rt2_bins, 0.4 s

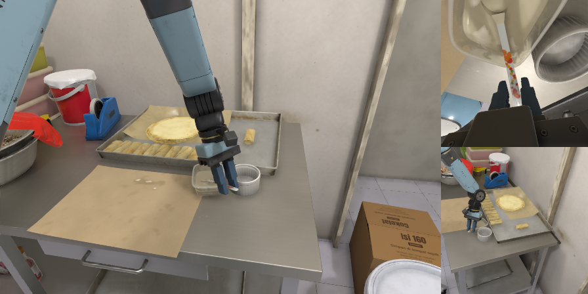R 371 -494 58, -36 -3 -93, 8 -100 0, 23. Camera -57 -202 471, 73 -47 -50, -56 -83 -4

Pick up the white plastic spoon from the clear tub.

0 128 128 129 128 129 128 233
